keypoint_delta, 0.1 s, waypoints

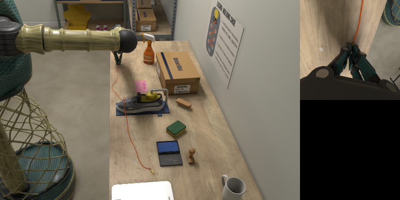R -190 999 1658, 0 100 7, -100 0 5, 6. Base. Camera 1032, 2 63 77, 100 -4 0

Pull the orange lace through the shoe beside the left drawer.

R501507502495499500508499502 B499500500
